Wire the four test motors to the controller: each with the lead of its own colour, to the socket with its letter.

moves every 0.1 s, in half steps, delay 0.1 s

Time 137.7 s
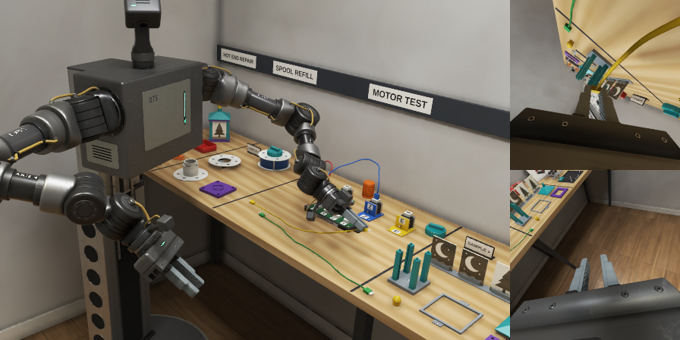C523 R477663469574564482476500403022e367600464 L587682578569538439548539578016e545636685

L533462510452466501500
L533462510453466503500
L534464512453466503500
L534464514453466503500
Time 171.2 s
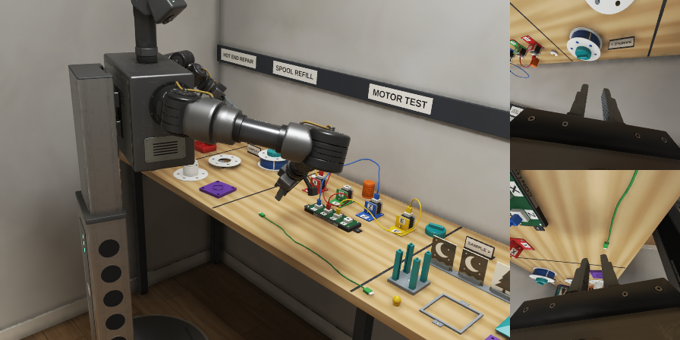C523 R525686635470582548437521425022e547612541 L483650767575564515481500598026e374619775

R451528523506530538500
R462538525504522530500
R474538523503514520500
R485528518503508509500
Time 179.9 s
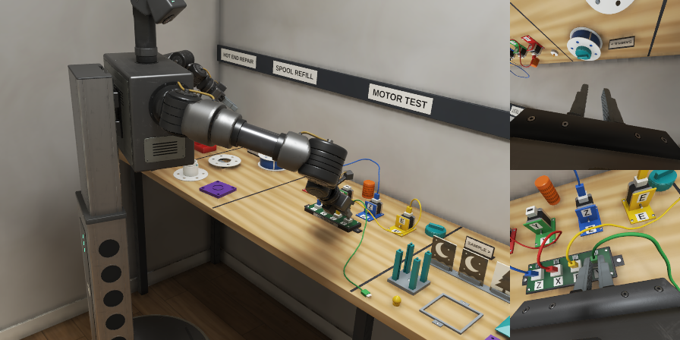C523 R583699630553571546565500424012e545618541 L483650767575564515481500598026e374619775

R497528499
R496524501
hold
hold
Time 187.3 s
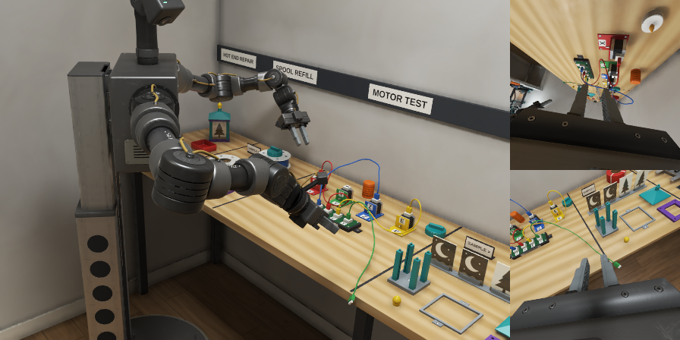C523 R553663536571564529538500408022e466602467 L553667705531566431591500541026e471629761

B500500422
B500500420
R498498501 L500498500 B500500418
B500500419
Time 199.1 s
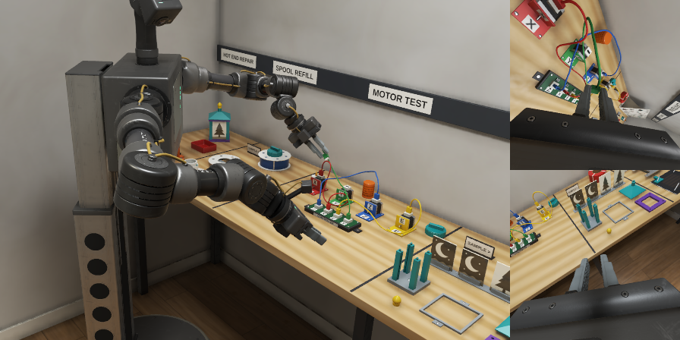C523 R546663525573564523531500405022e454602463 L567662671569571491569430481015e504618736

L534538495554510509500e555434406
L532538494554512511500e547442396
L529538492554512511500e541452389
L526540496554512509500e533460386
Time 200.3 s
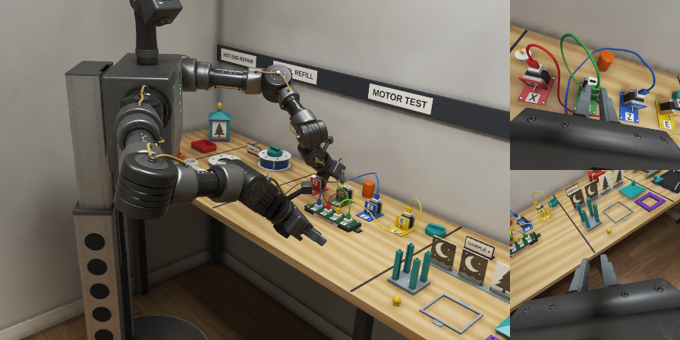C523 R546663525573564524531500405022e454602463 L584686673560564549566495425015e521604681

L501508502
L501502502
hold
hold
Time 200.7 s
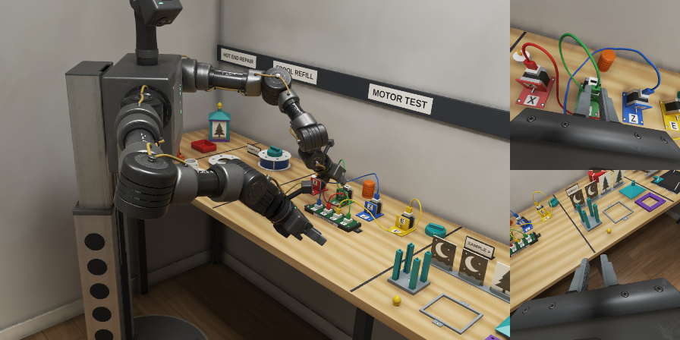C523 R546663525573564524531500405022e454602463 L584688674560563550566497425015e521605680

hold
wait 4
L499500503
hold
hold
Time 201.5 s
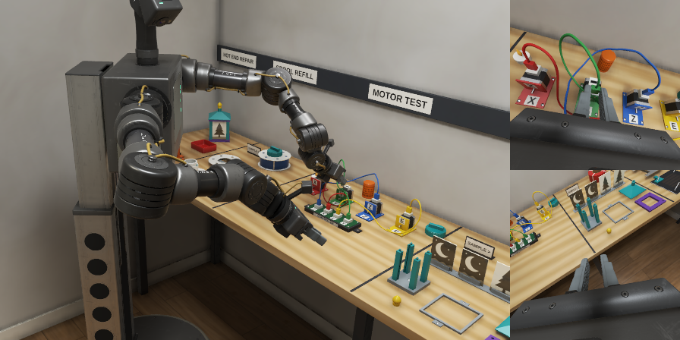C523 R546663525573564524531500405022e454602463 L584688674560563550566496425015e521605680

hold
L506502504
L511502509
L516502516
L516500518
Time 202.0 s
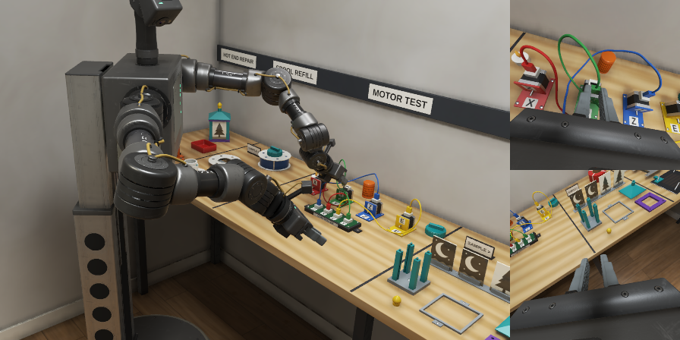C523 R546663525573564524531500405022e454602463 L586688675560563550566496425015e521605680

L518502517
L516502516
L509506509
L506506506
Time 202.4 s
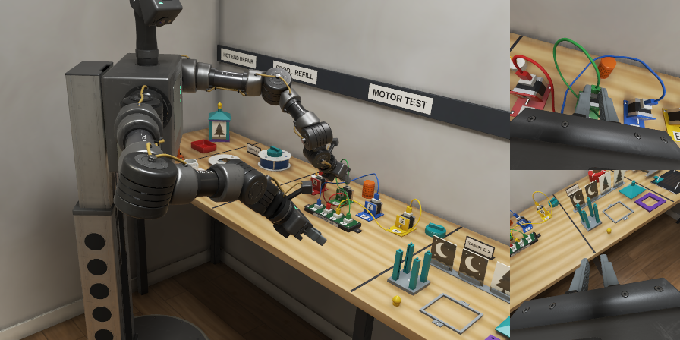C523 R546663525573564524531500405022e454602463 L589689679560563550566496425015e521606682

L503508503
L501510502
L498510501
L497510499
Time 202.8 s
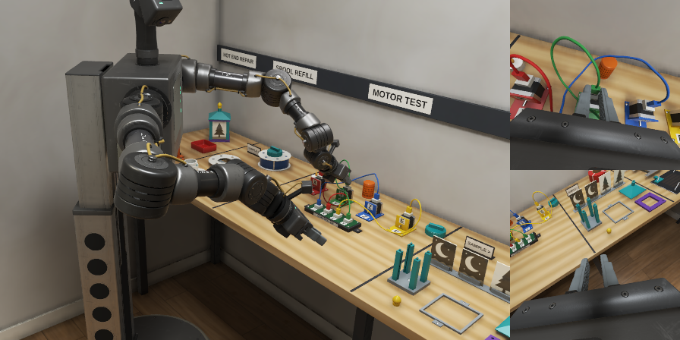C523 R546663525573564524531500405022e454602463 L590690679560563550566496425015e521607682

L497512497
L495516497501500502500
L490518501
L489520506
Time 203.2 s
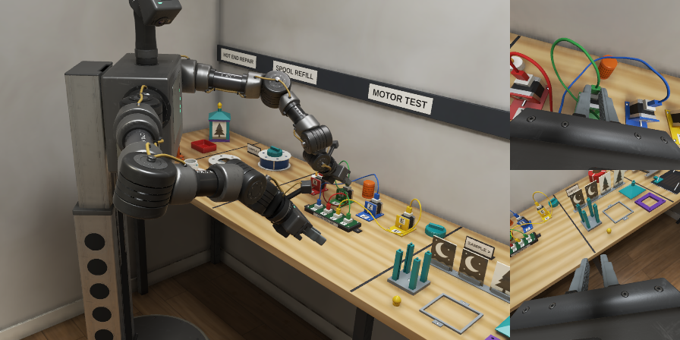C523 R546663525573564524531500405022e454602463 L590691679561561551566496425015e521608681

L497520499
L504522492
L503526495e497524497
L499526503e498520513
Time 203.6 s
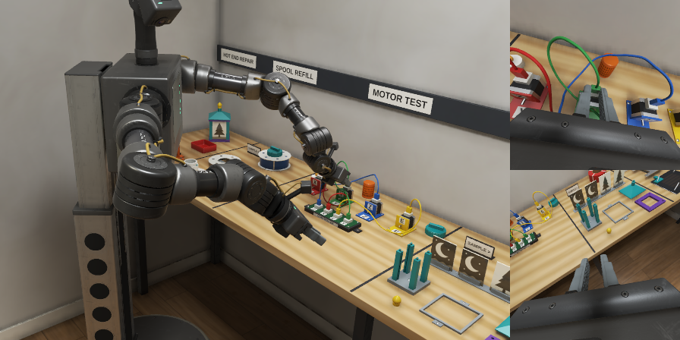C523 R546663526573564524531500405022e454602463 L590692679560561551566497425015e521610681

L497528505e499516515
Le499510511
hold
hold
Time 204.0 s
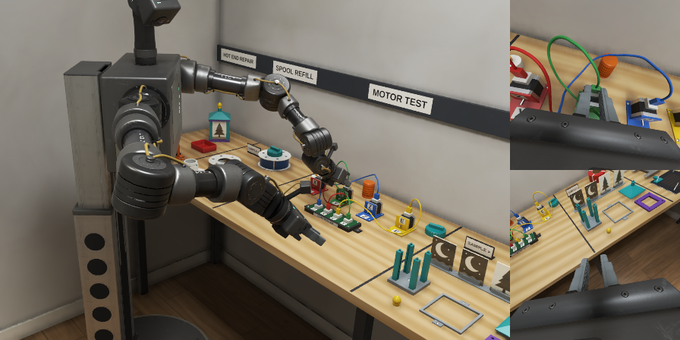C523 R546663525573564524531500405022e454602463 L589692679562560551566497425015e520611682

L499514504
L501502504
L503498503
hold
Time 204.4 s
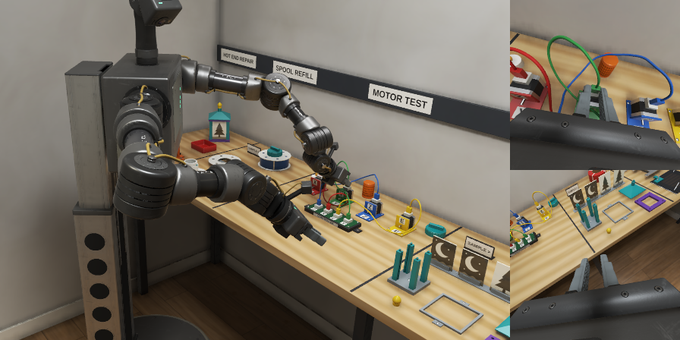C523 R546663525573564524531500405022e454602463 L590692679560562550566497425015e521611682

hold
hold
hold
L501498504500500500510
hold
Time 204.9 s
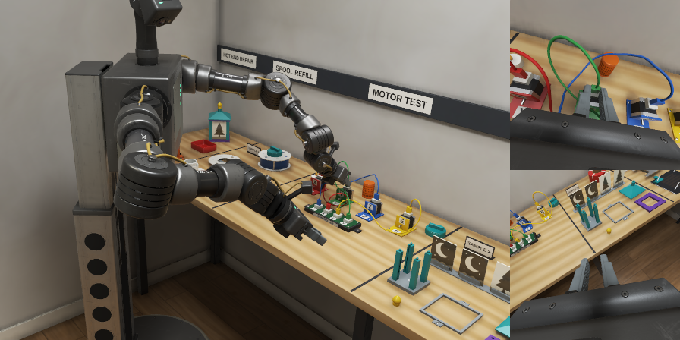C523 R546663525573564524531500405022e454602463 L590692679560563550566497425015e521610683

hold
hold
hold
hold
L491490492
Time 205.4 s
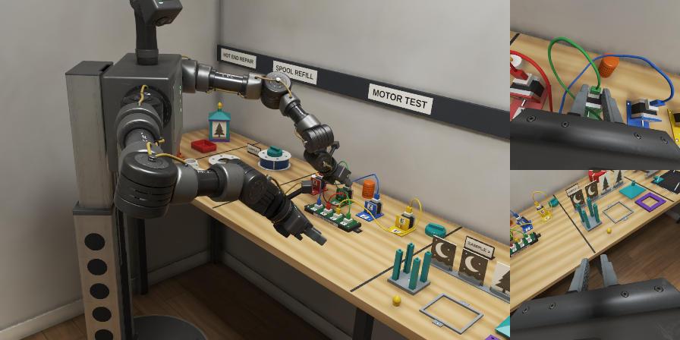C523 R546663525573564524531500405022e454602463 L590692680560563550566497425025e521610683

L479474482
L463454477500506500500
L444436479502514499500e503436520
L434430505502526499500e499412555
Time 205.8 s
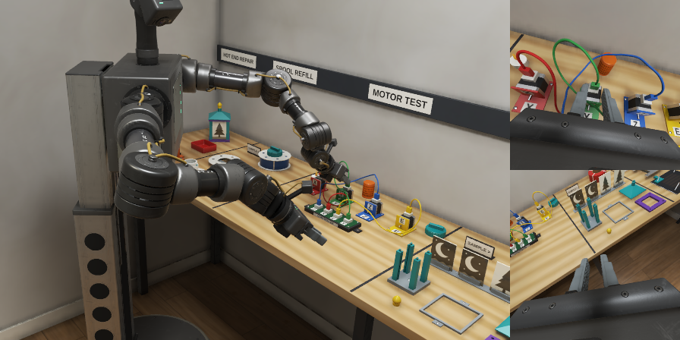C523 R547663525573564524531500405022e454602463 L586687676560563549565497424025e521606684

L430438549503540501500e489410613
L429450585501548502500e471418666
L427458598501550504500e446446699
L427466596501546504500e419464711
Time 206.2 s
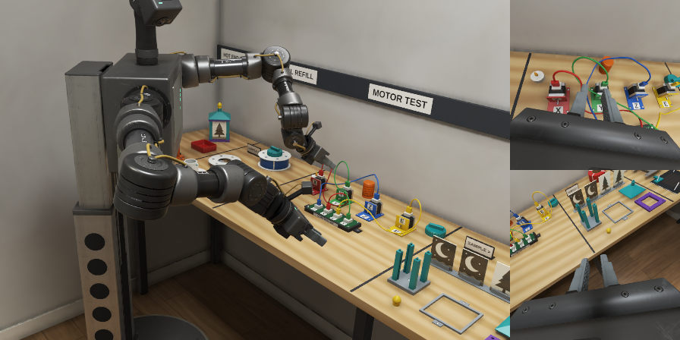C523 R546663525573564524531500405022e454602463 L572674683571562533543498410025e519589704

L432470586501542502500
L434474581501538502500
L431476584501536502500
L430478587500536500500
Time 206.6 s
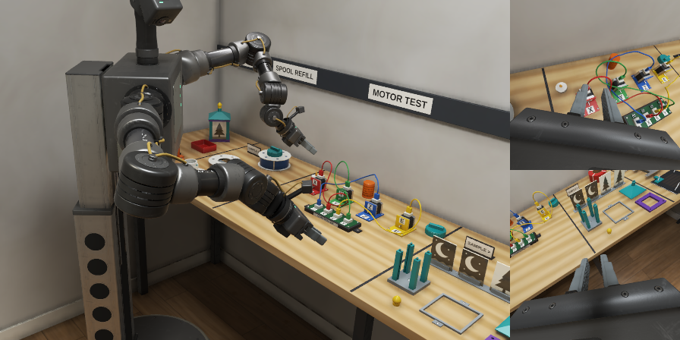C523 R546663525573564524531500405022e454602463 L558668701576564511515500401025e499585745

L429480589497536499500e286568647
L429482591499534498500e288566609
L435484583500530500500
L448488564500524500500
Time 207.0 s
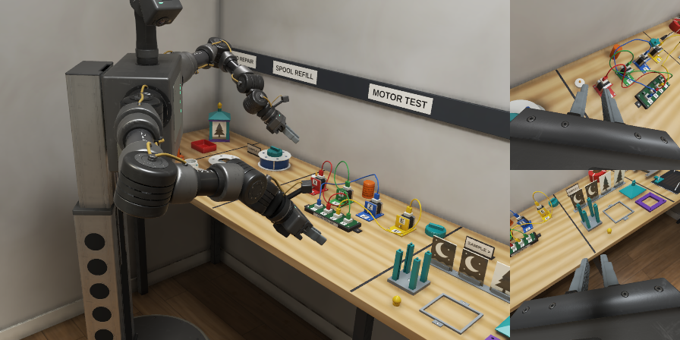C523 R546663526573564524531500405022e454602463 L544665718576564493491500400025e458596775

L470494537500514500500
L489500516
L499502503500502500500
hold
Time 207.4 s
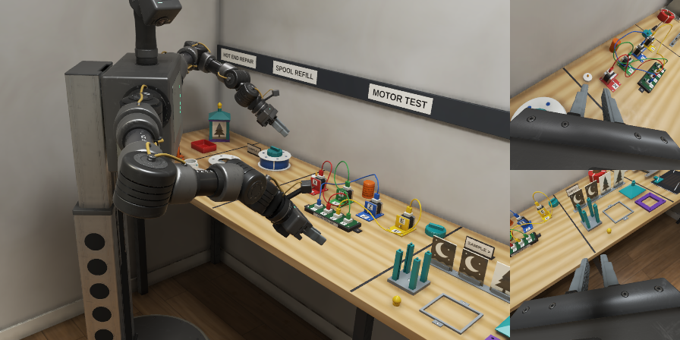C523 R546663525573564524531500405022e454602463 L536663727575564484479500402025e439599779

L500500500
hold
hold
hold
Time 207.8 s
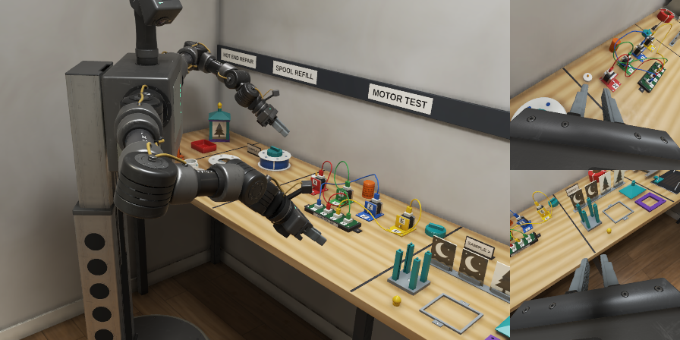C523 R546663525573564524531500405022e454602463 L536663727575564484479500402025e439600779

hold
hold
hold
hold
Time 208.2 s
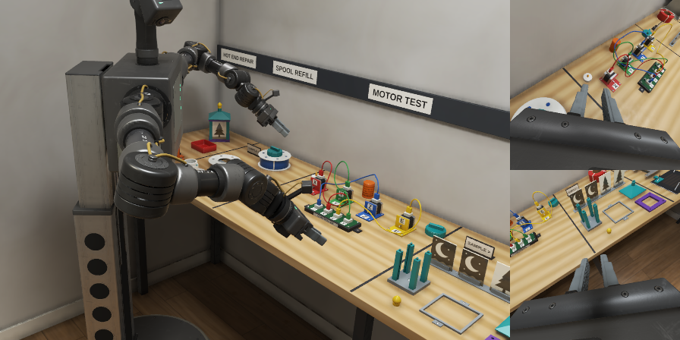C523 R546663525573564524531500405022e454602463 L536663727575564484479500402025e439600779

hold
hold
hold
hold
